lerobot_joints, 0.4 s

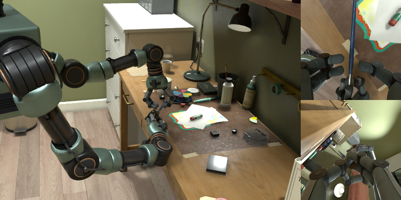R joints 17 -6 62 96 -59 -157, 608 22 67, 49 87 8, -70 34 63, 0, tips 0 -5 145, 12 0 144, -12 6 146. L joints 48 -15 55 -1 -96 139, 658 61 74, 11 -18 -98, 62 -76 21, 22, tips 0 20 129, 12 -19 131, -12 -19 130. Torso joints 642. Camera -107 -1015 741, 50 75 -43, 84 -54 4
{"right_j1.pos": 16.5, "right_j2.pos": -6.5, "right_j3.pos": 61.6, "right_j4.pos": 96.0, "right_j5.pos": -59.5, "right_j6.pos": -157.4, "right_grip.pos": 0, "right_thumb_x.pos": 0.0, "right_thumb_y.pos": -5.5, "right_thumb_z.pos": 144.7, "right_index_x.pos": 11.5, "right_index_y.pos": 0.1, "right_index_z.pos": 143.5, "right_middle_x.pos": -11.5, "right_middle_y.pos": 6.5, "right_middle_z.pos": 145.9, "left_j1.pos": 48.1, "left_j2.pos": -15.0, "left_j3.pos": 55.4, "left_j4.pos": -1.2, "left_j5.pos": -96.1, "left_j6.pos": 139.5, "left_grip.pos": 18, "left_thumb_x.pos": 0.0, "left_thumb_y.pos": 20.2, "left_thumb_z.pos": 129.4, "left_index_x.pos": 11.5, "left_index_y.pos": -19.1, "left_index_z.pos": 130.6, "left_middle_x.pos": -11.5, "left_middle_y.pos": -18.9, "left_middle_z.pos": 130.3, "t1.pos": 641.6}

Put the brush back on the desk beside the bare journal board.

{"right_j1.pos": 16.5, "right_j2.pos": -6.5, "right_j3.pos": 61.6, "right_j4.pos": 96.1, "right_j5.pos": -59.5, "right_j6.pos": -157.4, "right_grip.pos": 0, "right_thumb_x.pos": 0.0, "right_thumb_y.pos": 9.4, "right_thumb_z.pos": 136.8, "right_index_x.pos": 11.5, "right_index_y.pos": -8.5, "right_index_z.pos": 139.2, "right_middle_x.pos": -11.5, "right_middle_y.pos": -14.4, "right_middle_z.pos": 134.0, "left_j1.pos": 48.1, "left_j2.pos": -14.9, "left_j3.pos": 53.7, "left_j4.pos": -1.2, "left_j5.pos": -94.3, "left_j6.pos": 139.5, "left_grip.pos": 16, "left_thumb_x.pos": 0.0, "left_thumb_y.pos": 18.2, "left_thumb_z.pos": 129.4, "left_index_x.pos": 11.5, "left_index_y.pos": -17.7, "left_index_z.pos": 130.5, "left_middle_x.pos": -11.5, "left_middle_y.pos": -17.4, "left_middle_z.pos": 130.2, "t1.pos": 641.6}
